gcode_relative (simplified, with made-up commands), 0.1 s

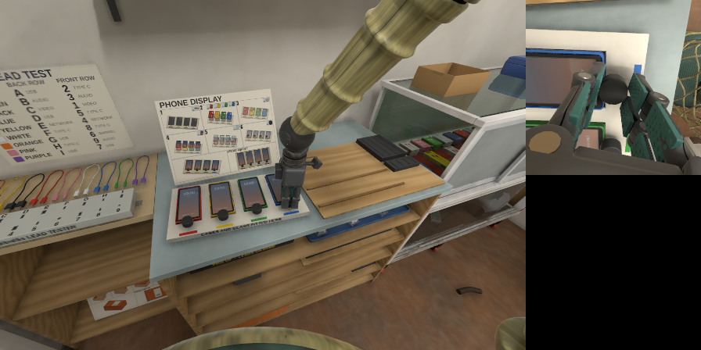R 591 -80 904, 0 0 -100, -100 1 0, 30. Base. Camera 135 0 1389, 76 0 -65, 1 -100 0

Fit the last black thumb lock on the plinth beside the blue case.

G91 G1 X0.0 Y0.0 Z0.0 A0.0 B0.0 C0.0 S41.3
